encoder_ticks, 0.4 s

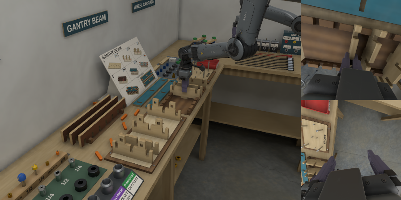R joints 21 3 -16 87 28 -109 13, 534 -196 1125, 0 0 -100, -43 -90 0, 94. L joints 6 -4 4 71 17 -77 19, 443 261 908, 0 -1 -100, 64 -77 0, 11. Torso joints 721. Base. Camera -703 1037 1551, 80 -39 -46, -44 -90 -1
2292,2084,1863,3033,2370,812,2195,94,2113,2002,2099,2860,2242,1177,2263,11,721,0,0,2048

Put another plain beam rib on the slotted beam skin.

2292,2083,1863,3033,2370,812,2195,94,2077,2027,2069,2995,2267,1073,2260,0,721,0,0,2048
